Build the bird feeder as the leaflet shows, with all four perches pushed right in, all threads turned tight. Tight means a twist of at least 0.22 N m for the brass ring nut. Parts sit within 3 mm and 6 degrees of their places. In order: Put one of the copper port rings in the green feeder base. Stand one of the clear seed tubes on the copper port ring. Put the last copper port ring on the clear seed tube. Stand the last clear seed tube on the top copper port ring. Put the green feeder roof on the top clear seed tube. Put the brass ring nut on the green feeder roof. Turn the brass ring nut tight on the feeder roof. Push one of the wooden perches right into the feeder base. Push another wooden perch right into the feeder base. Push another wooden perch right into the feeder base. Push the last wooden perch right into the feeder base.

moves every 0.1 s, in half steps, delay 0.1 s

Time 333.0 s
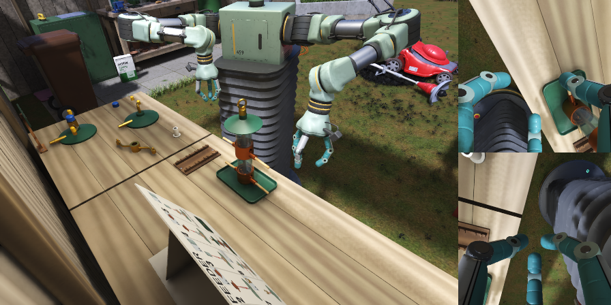C538 R471629510500600500588500548018t500483647i515509647m486508646e403558526 L548633405484597483437477426066t500541647i536479647m465479647e615558453

L528498506520494480500
hold
L504496504504498496500
hold
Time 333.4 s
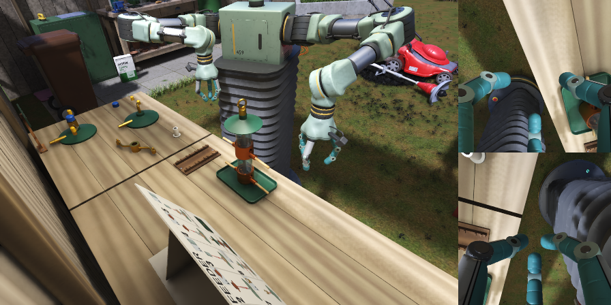C538 R470629510500600500588500548018t500483647i515509647m486508646e403558526 L554634406496600496439495421066t500541647i536479647m465479647e610556450

hold
hold
hold
hold
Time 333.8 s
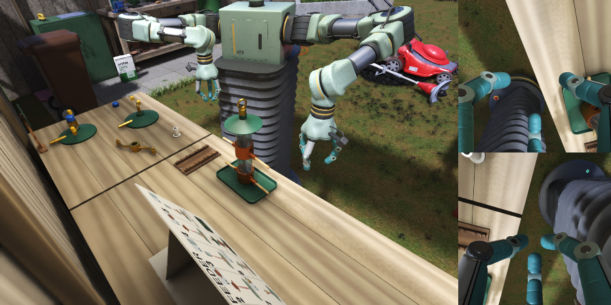C538 R471629510500600500588500548018t500483647i515509647m486508646e403558526 L554634406497600497439496421066t500541647i536479647m465479647e610556450

hold
hold
hold
hold
